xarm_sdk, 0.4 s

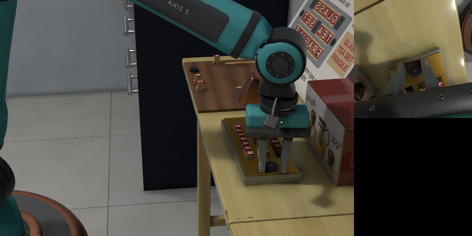R 722 -108 37, -1 0 -100, -100 -2 1, 30. Camera 614 -1014 606, -7 88 -46, 100 7 -2
arm.set_servo_cartesian([721.7, -108.4, 36.9, 179.6, -0.2, -88.8])
arm.set_gripper_position(231)

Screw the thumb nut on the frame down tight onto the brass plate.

arm.set_servo_cartesian([720.1, -100.4, 37.5, 179.9, -0.1, -88.9])
arm.set_gripper_position(226)
